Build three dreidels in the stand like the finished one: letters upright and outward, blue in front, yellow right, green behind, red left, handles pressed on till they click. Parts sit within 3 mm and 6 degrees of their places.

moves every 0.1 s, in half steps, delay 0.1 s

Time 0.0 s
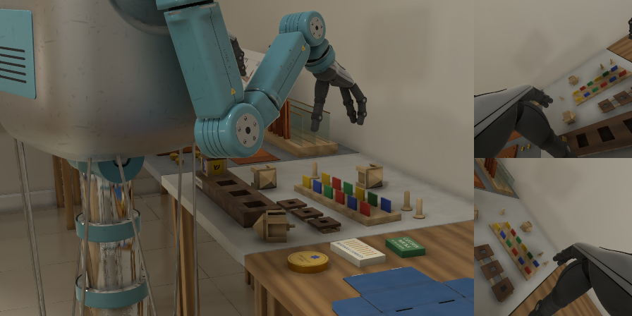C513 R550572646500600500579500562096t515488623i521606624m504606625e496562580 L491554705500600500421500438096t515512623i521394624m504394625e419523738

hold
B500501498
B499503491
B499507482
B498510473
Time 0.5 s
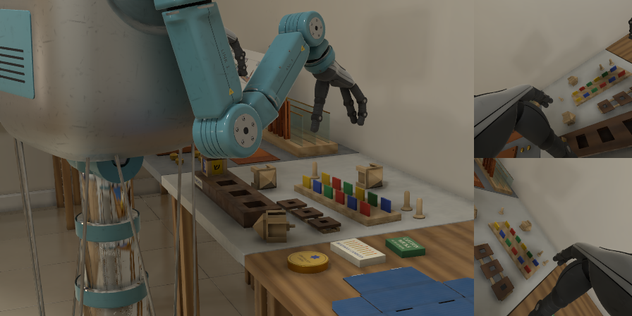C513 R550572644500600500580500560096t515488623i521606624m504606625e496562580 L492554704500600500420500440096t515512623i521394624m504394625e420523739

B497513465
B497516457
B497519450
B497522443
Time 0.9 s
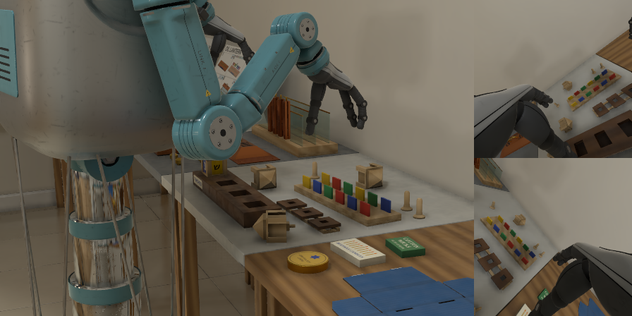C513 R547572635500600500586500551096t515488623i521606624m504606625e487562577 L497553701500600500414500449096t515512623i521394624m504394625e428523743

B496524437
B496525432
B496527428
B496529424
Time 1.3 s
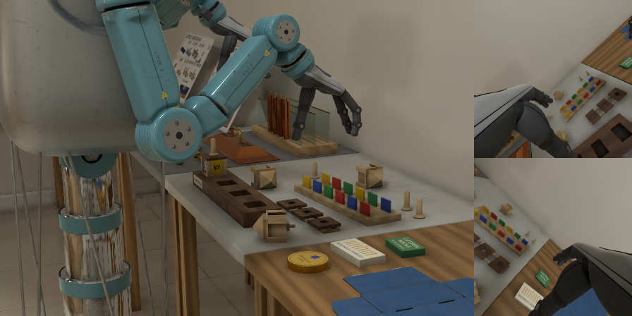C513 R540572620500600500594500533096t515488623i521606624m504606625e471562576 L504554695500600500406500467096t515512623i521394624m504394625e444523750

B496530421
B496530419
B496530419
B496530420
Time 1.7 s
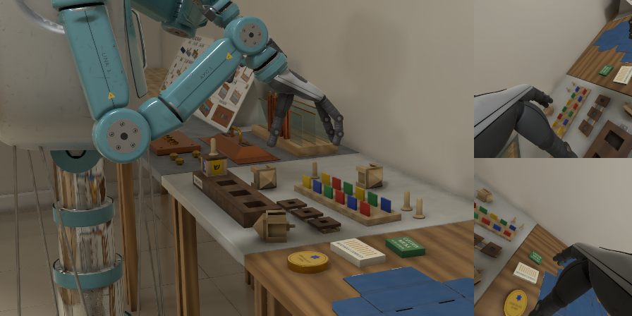C513 R528572604500600500600500509096t515488623i521606624m504606625e450562578 L511554686500600500400500491096t515512623i521394624m504394625e466523753

B496530421
B496529423
B496528426
B496526431
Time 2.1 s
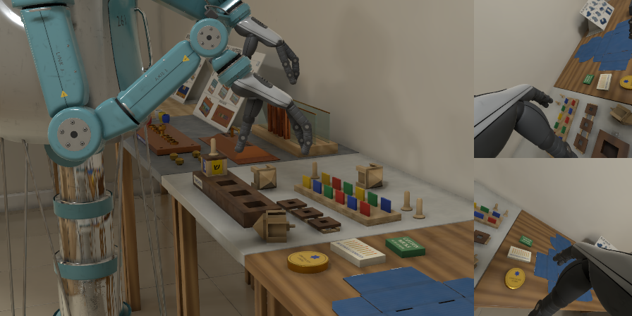C513 R513572592500600500599500485096t515488623i521606624m504606625e431562585 L516554676500600500401500515096t515512623i521394624m504394625e489523751

B496524436
B496522441
B497519448
B497517455
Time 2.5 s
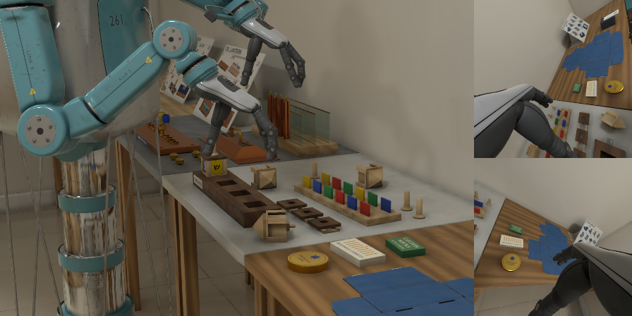C513 R499572585500600500594500466096t515488623i521606624m504606625e416562594 L518554667500600500406500534096t515512623i521394624m504394625e506523746

B497514463
B498511471
B499507480
B499504488
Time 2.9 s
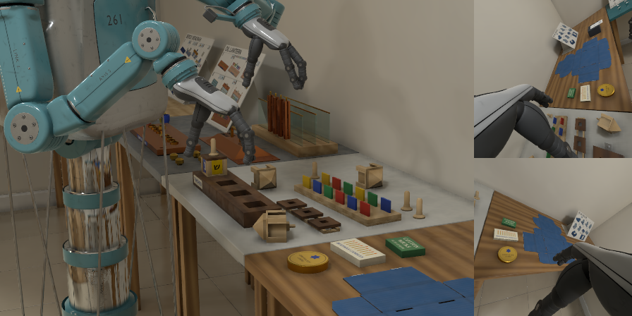C513 R491572583500600500590500457096t515488623i521606624m504606625e409562601 L518553662500600500410500544096t515512623i521394624m504394625e516523741

hold
hold
hold
hold
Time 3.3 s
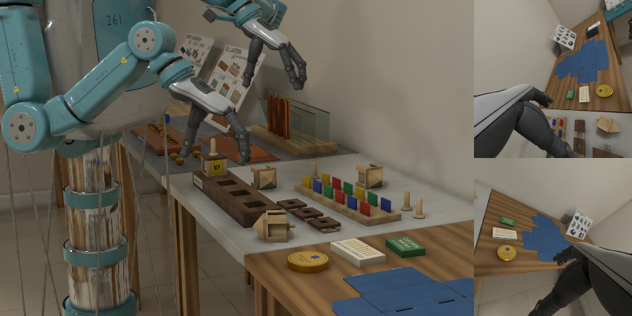C513 R490572582500600500589500455096t515488623i521606624m504606625e408562602 L518553661500600500411500545096t515512623i521394624m504394625e517523740

L502512496499506502500t500496501i500504501m500504500
L504526493496514503500t500490501i500510501m500510500
L506550485493528505500t500489501i500512501m500512500
L509572478489542508500t500494500i500505500m500510500
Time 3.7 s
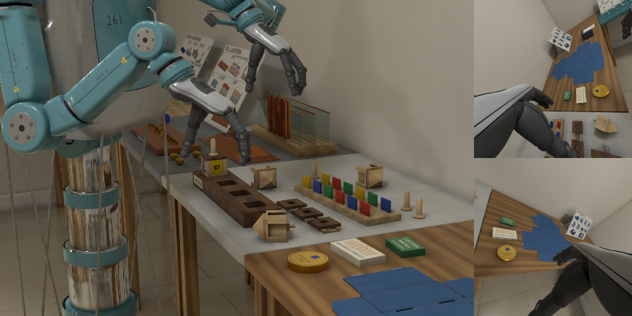C513 R490572582500600500589500455096t515488623i521606624m504606625e408562602 L519557659498600498414499551090t515506624i521402626m504400625e517523742

L514598469486556511500t500495500i500504500m500505500
L516616463486566515500t500496500m500501500
L516620463486568518500t500487501i500509501m500503500e499504497
L516614463486566518500t500498500i500501500m500501500e512500468
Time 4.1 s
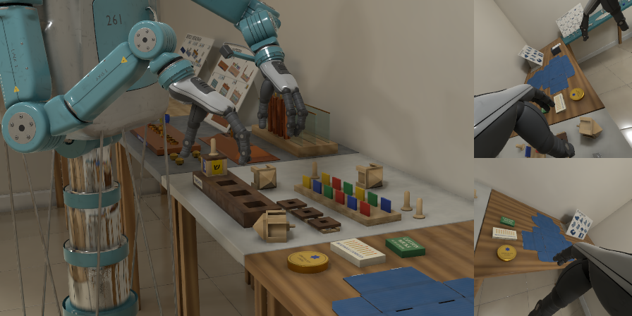C513 R490572582500600500589500455096t515488623i521606624m504606625e408562602 L521579652487599494442498582077t515499624i521407626m504407625e513526749

L518602464487558516500t500501500
L518590469491550513500
L517580471495546511500
L515572472496542512500
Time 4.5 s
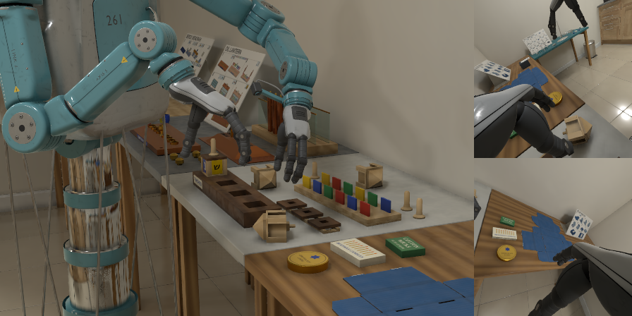C513 R490572582500600500589500455096t515488623i521606624m504606625e408562602 L523599646473596496480499598074t515497625i521408626m504408625e515527739

L508564475499538511500
L502550483499526506500
L497536492498514504500
L498520499
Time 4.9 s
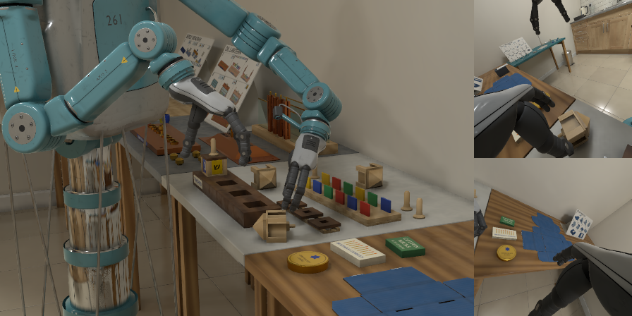C513 R490572582500600500589500455096t515488623i521606624m504606625e408562602 L524611641466594501503500600075t515498625i521408626m504408625e512535720

hold
hold
hold
L492516498t500496500i500504500m500505500
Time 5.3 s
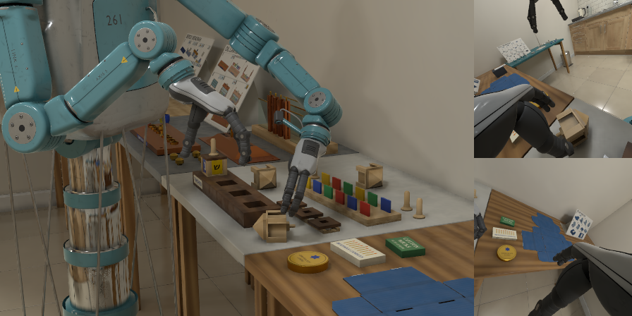C513 R490572582500600500589500455096t515488623i521606624m504606625e408562602 L524613641465594501504500600075t515498625i521408626m504408625e510536718

L481534497501500498500
L477546497t500496500i500504500m500505500
L480546499t500496500i500504500m500505500
L487540500t500496500i500504500m500505500
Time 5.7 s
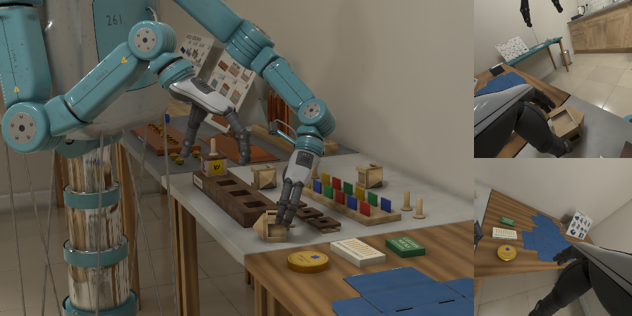C513 R490572582500600500589500455096t515488623i521606624m504606625e408562602 L521620641466594502504500600067t515494625i521412626m504413625e508539716

L491528500t500496500i500504500m500505500
L494514499t500496500i500504500m500505500
Lt500496500i500505500m500505500
Lt500496500i500505500m500505500
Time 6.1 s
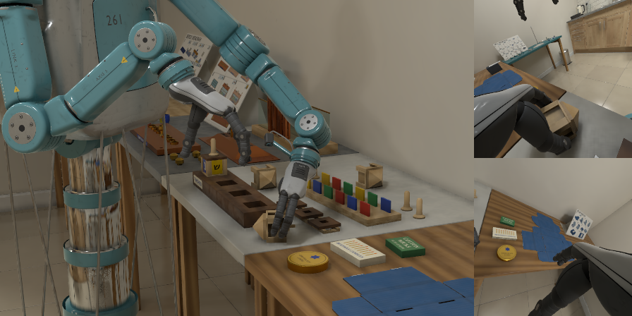C513 R490572582500600500589500455096t515488623i521606624m504606625e408562602 L519625641466594502504500600057t515489625i521417626m504419625e505542712

Lt500496500i500505500m500505500
Lt500496500i500505500m500505500
Lt500496500i500505500m500505500
Lt500496500i500505500m500505500
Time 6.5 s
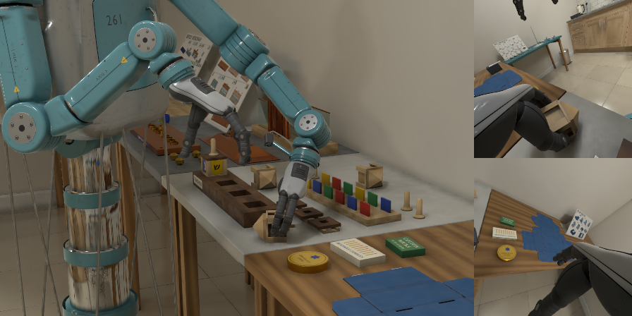C513 R490572582500600500589500455096t515488623i521606624m504606625e408562602 L519625641466594502504500600046t515485625i521423626m504425625e505542712

Lt500496500i500506500m500505500
Lt500501500i500506500m500501500
Li500506500
Li500506500
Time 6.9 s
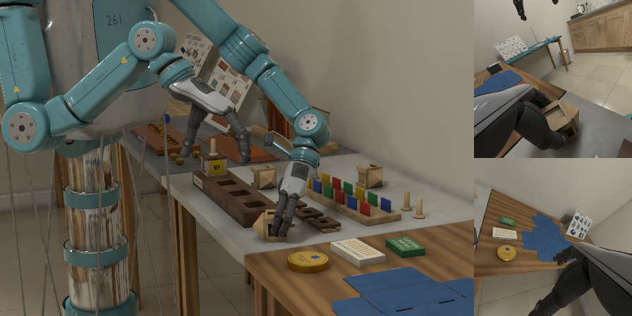C513 R490572582500600500589500455096t515488623i521606624m504606625e408562602 L519625641466594502504500600040t516483625i521430626m504428626e505542712

Lt500491499i500504499m500503499
Lt501482497i500507498m500506498
L500498500t502475495i500510497m500508498
L501484503501498498500t502479496i500511497
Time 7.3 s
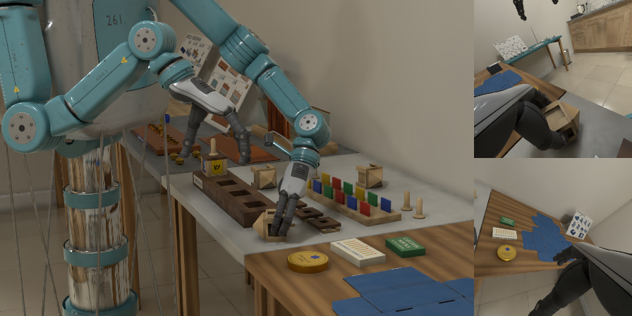C513 R490572582500600500589500455096t515488623i521606624m504606625e408562602 L519625641466594502504500600036t515481624i521432625m504428625e505542712

L500466504501498494500i499514496m500507498
L497448510499496484500e535470572
L492438516498494477500e540454584
L486436522500494473500
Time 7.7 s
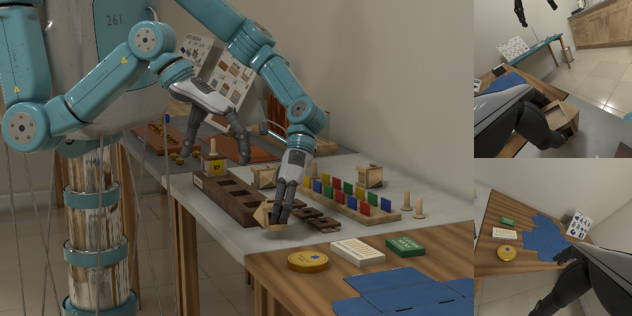C513 R490572582500600500589500455096t515488623i521606624m504606625e408562602 L519617642474597501502499600034t515480624i521431625m504431625e509538721

L483450525499494470500
L480468526501492467500e513472554
L477480527502492465500
L481480524500492464500e471526548
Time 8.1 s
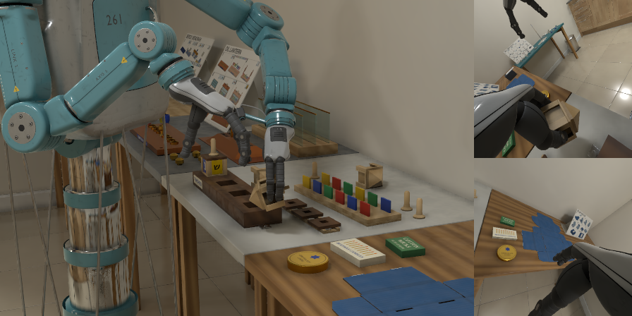C513 R490573582500600500589500455096t515488623i521606624m504606625e408562602 L516608648497600501496499600033t515480624i521432625m504431625e514530735

L484486528501490458500e453546548
L482494536504488448500e441554542
L479500541507486438500e434556533
L477504545510484433500e429558520
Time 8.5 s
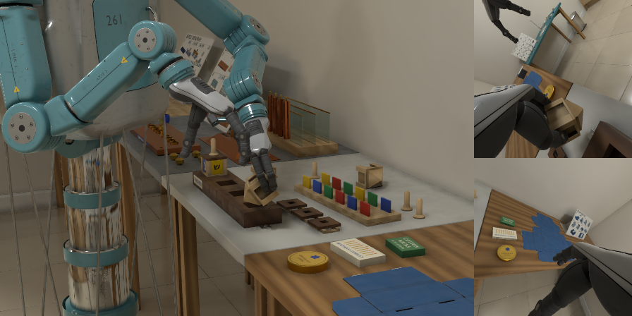C513 R490572582500600500589500455096t515488623i521606624m504606625e408562602 L513606655530595504488499599033t516480624i521432625m504431625e506537745

L473508549514482424500e423562506
L469510556518480417500e417562491
L471508553519482420500e414558483
L474510547519484427500
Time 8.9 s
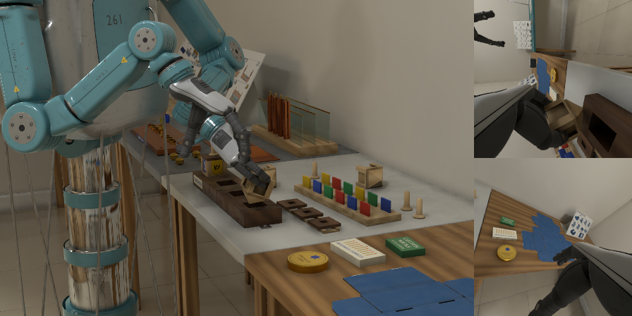C513 R490572582500600500589500455096t515488623i521606624m504606625e408562602 L510606666573566519475500597033t516480624i521432625m504431625e490549748

L479520536517488446500
L486534522513492466500
L495538511508496484500
L498534504504498493500
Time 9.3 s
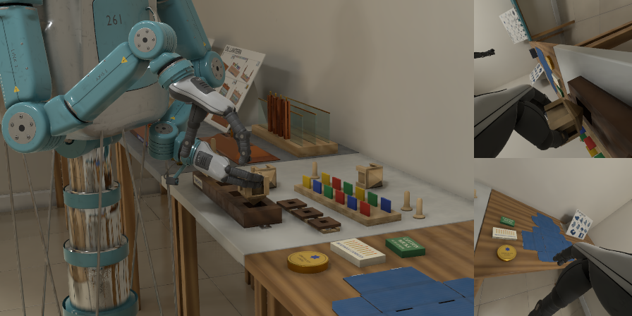C513 R490572582500600500589500455096t515488623i521606624m504606625e408562602 L507610673588535531467500594033t516480624i521432625m504431625e478557743

L500522500501500498500
L498510499
hold
hold
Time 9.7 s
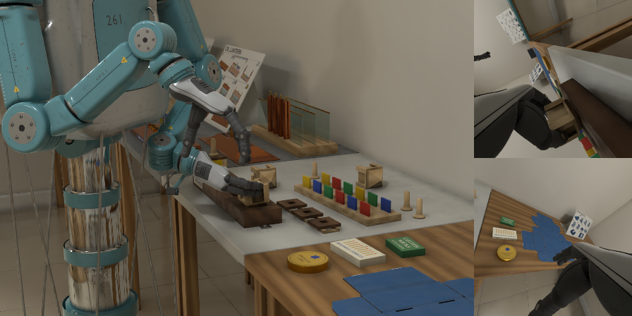C513 R490572582500600500589500455096t515488623i521606624m504606625e408562602 L507614673589534531467500594033t516480624i521432625m504431625e476559740

L501492503499502502500
L503484504496504503500
L504486505493506501500
L504494505494506499500
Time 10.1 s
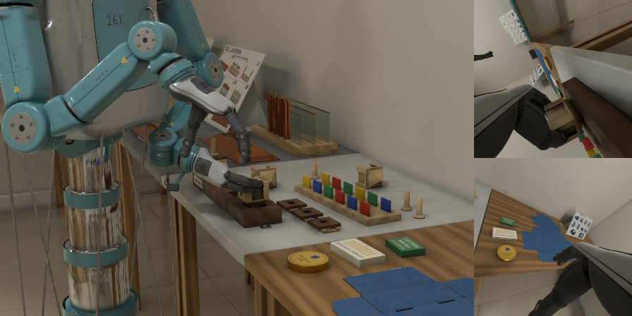C513 R490572582500600500589500455096t515488623i521606624m504606625e408562602 L507612674589535529469501595033t516480624i521432625m504431625e477558742

hold
Lt500481496i500513497
hold
hold
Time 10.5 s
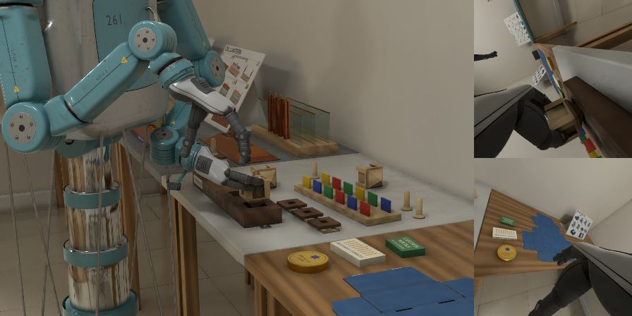C513 R490572582500600500589500455096t515488623i521606624m504606625e408562602 L507611674590535526471504596033t516480624i521432625m504431625e478557744

L500502500
L500506500
L500510500
L500512500
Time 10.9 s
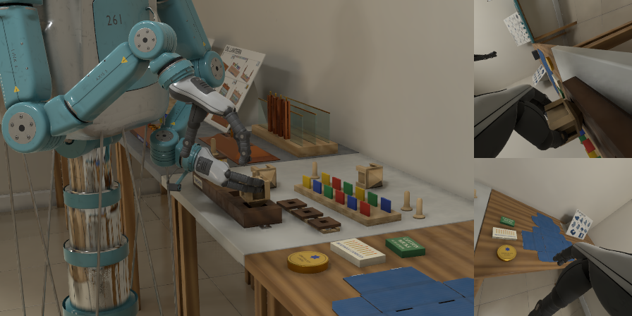C513 R490572582500600500589500455096t515488623i521606624m504606625e408562602 L508612674590535526471504596033t515480624i521432625m504431625e478557744

L500510500
L500510500499500502500
L500510500
L500512500
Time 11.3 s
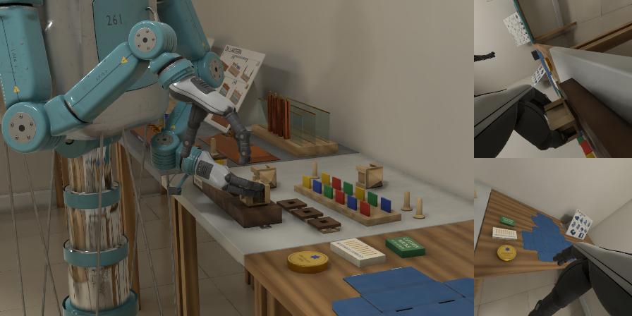C513 R490572582500600500589500455096t515488623i521606624m504606625e408562602 L508615674590536526471504596033t515480624i521432625m504431625e477557743

L499510502
L499504502
hold
hold
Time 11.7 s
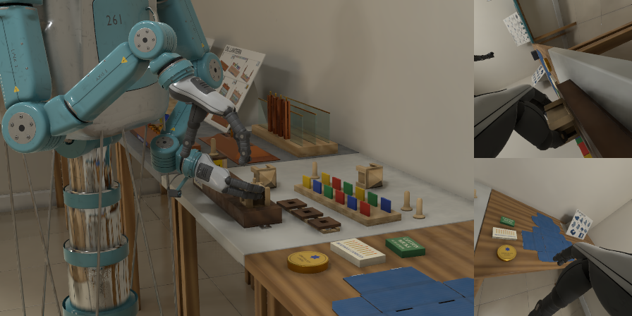C513 R490572582500600500589500455096t515488623i521606624m504606625e408562602 L508616674590536526471504595034t515480624i521432625m504431625e477558742

L500502500502502501500t501490498i500507498m500503499
Lt499500500i500501500m501500500
L500500500t500501500i500499500m500499500
L500500500502500501500t500501500i500498500m500498500
Lt500502500i500498500m500497500
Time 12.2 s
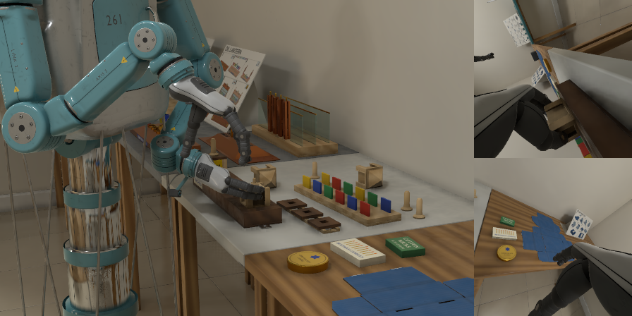C513 R490572582500600500589500455096t515488623i521606624m504606625e408562602 L508616674590536526471503596037t515482624i521430625m504430625e477558743

Lt500502500i500498500m500496500
Lt500508500i500489500m500488501
Lt500513500i500484500m500482501
Lt500516500i500482500m500476500
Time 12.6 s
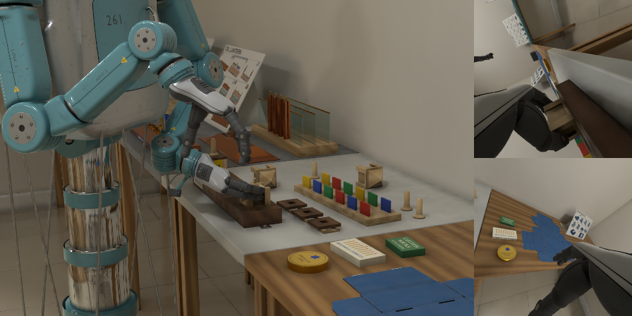C513 R490572582500600500589500455096t515488623i521606624m504606625e408562602 L507616674590536526471503596048t515486624i521423626m504423625e477558743

L500496500t500510500m500487500
L496482500m500496500
L492466498
L491448500499496502500e512492513
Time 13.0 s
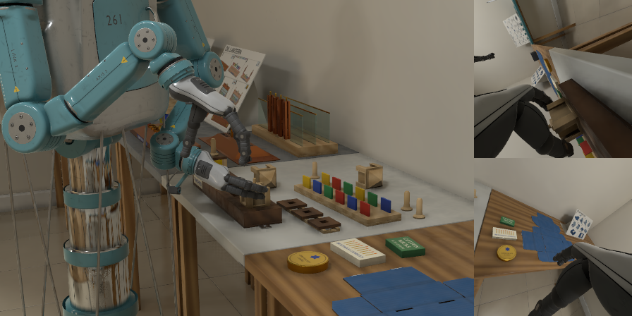C513 R490572582500600500589500455096t515488623i521606624m504606625e408562602 L507614674590536526471503596076t515498624i521409625m504407625e477557743

L497440505499490506500
L520458522494480517500
L547482540489468526500
L576496559482454536500
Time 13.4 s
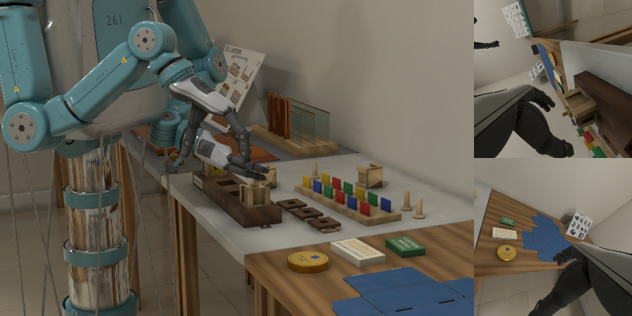C513 R490572582500600500589500455096t515488623i521606624m504606625e408562602 L509604677583545533461503592075t515498624i521408625m504408626e479555747

L594500575474442543500e534468540
L605502585466436545500
L609504590458434542500
L609504594452434536500
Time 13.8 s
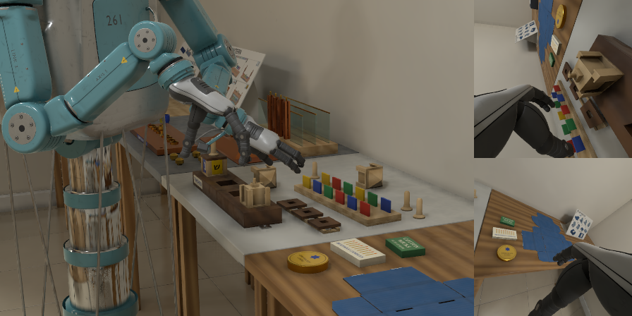C513 R490572582500600500589500455096t515488623i521606624m504606625e408562602 L527606694546574549426502568075t515498624i521408625m504408626e486549756

L608504596449434530500
L607506598445432524500e517448549
L605506598443432518500
L604506600441434510500
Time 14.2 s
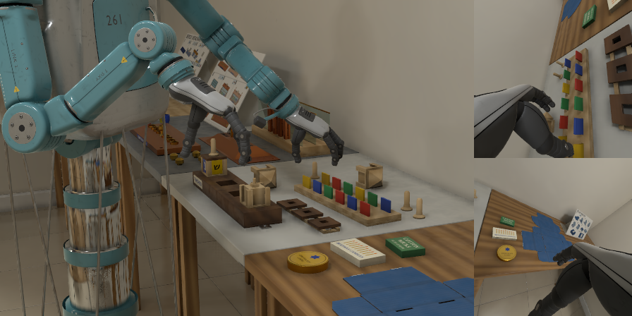C513 R490572582500600500589500455096t515488623i521606624m504606625e408562602 L549608713508595529403502524075t515498624i521408625m504408626e490538767

L599508600440436503500
L594510597442436495500
L589510590447440489500
L570512574459450488500
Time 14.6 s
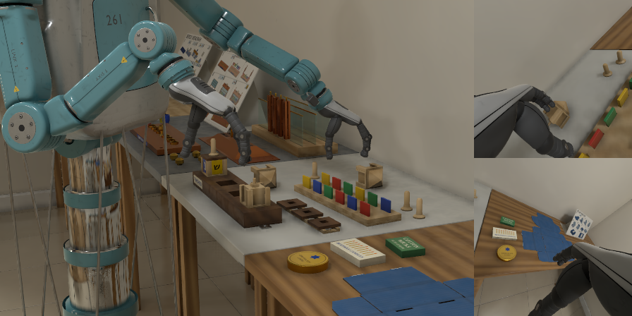C513 R490572582500600500589500455096t515488623i521606624m504606625e408562602 L569609732503599488403500476075t515498624i521408625m504408626e490533773

L550510555471464487500
L530514529482478491500
L515518510492488494500
L506512501
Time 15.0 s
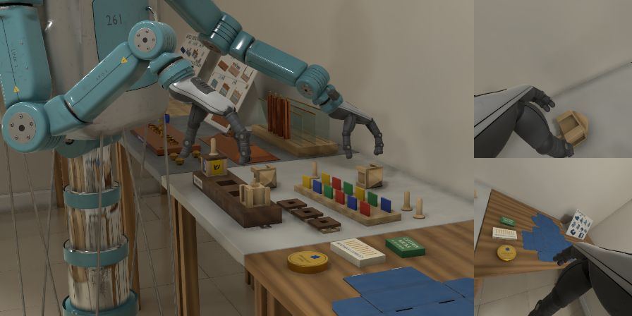C513 R490572582500600500589500455096t515488623i521606624m504606625e408562602 L580611742515594470411499454075t515498624i521408625m504408626e489535771

hold
hold
hold
hold
L503518495t501496500i500502500m500503500
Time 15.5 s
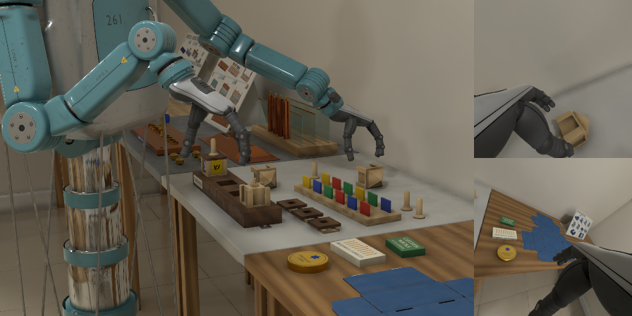C513 R490572582500600500589500455096t515488623i521606624m504606625e408562602 L580612742516594470412500453075t515498624i521408625m504408626e489537769

L505536489t501494500i500505500m500505500e511514474
L507546486
L508546484t500494500i500505500m500505500
L505540487t500495500i500505500m500505500
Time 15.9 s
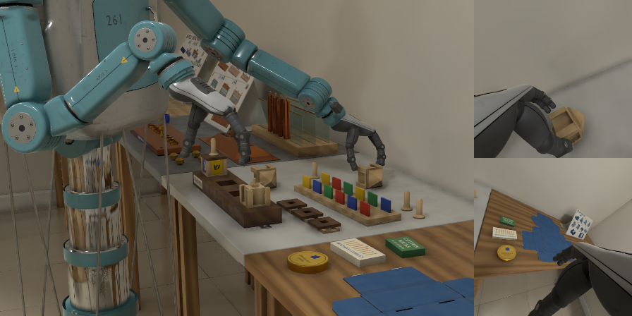C513 R490572582500600500589500455096t515488623i521606624m504606625e408562602 L581620739516594470412500453066t515493624i521413625m504412626e491540764

L505528491500500500500t500495500i500505500m500505500
L502514496t500495500i500505500m500505500
Lt500496500i500505500m500505500
L500500500t500496500i500505500m500505500
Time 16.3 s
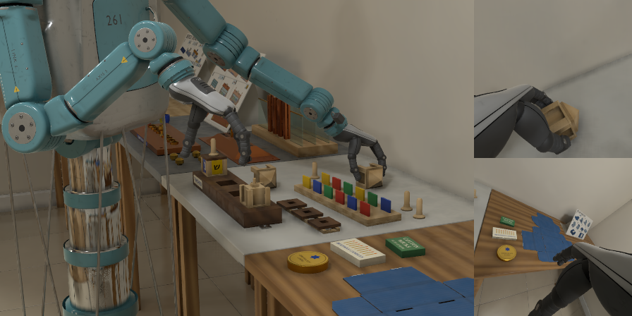C513 R490572582500600500589500455096t515488623i521606624m504606625e408562602 L582625738516594470412500453054t515487624i521419625m504418626e493543758

Lt500496500i500505500m500505500
Lt500496500i500505500m500505500
Lt500496500i500505500m500506500
Lt500496500i500505500m500506500
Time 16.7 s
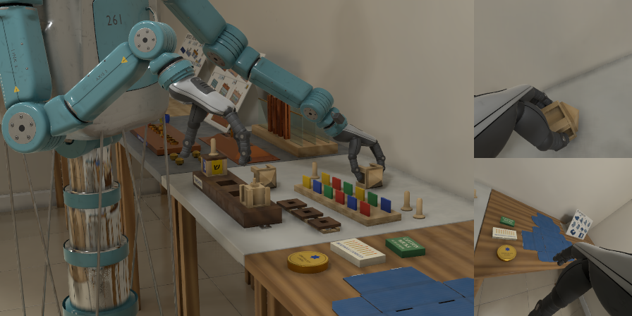C513 R490572582500600500589500455096t515488623i521606624m504606625e408562602 L582625738516594470412500453044t516483624i521425625m504424626e492543758

Lt500496500i500505500m500506500
Lt500501500i500501500m500506500
Lt500497499i500502499m500501499
Lt500489498i500507498m500503498
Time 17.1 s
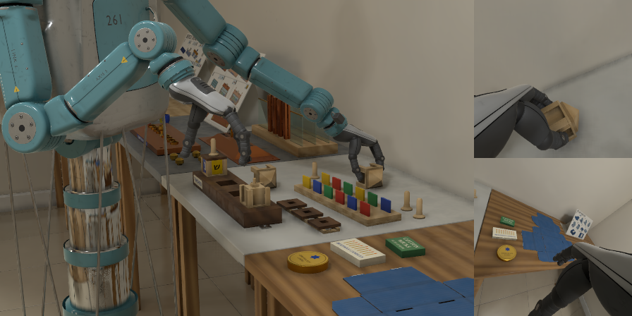C513 R490572582500600500589500455096t515488623i521606624m504606625e408562602 L582625738516594470412500453039t515483624i521428626m504430626e492543758

L500498500t501480497i500511498m500504498
L498486499500502500500t501481496i500511498m500506498
L494468499504504502500t502482496i499512497m500507498
L479438496511512505500i499513497
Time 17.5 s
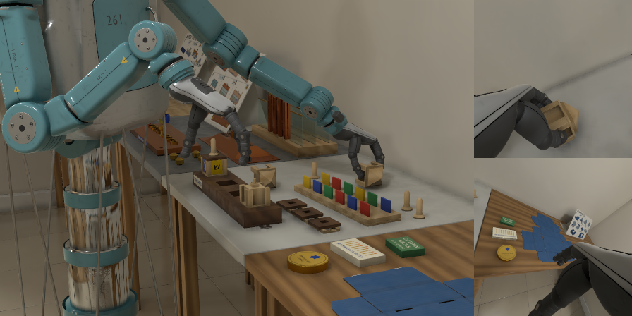C513 R490572582500600500589500455096t515488623i521606624m504606625e408562602 L582623738516594470411500454034t515478624i521430625m504430625e492542759

L460418491518522509500
L435422482532538512500
L409442476545550514500
L389468470554560512500
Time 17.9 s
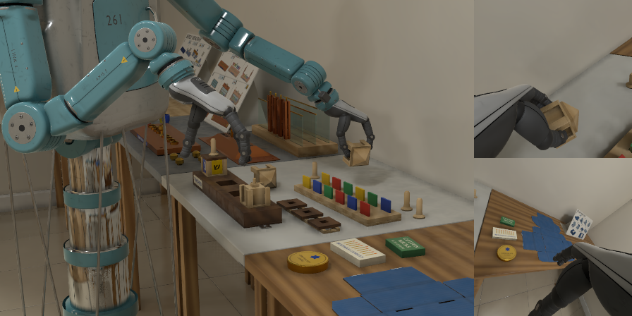C513 R490572582500600500589500455096t515488623i521606624m504606625e408562602 L571608736505599486404501472034t515478624i521430625m504430625e490533772

L375488468559566508500
L368500468563568501500e489480521
L367504470563570492500
L365506469562570484500
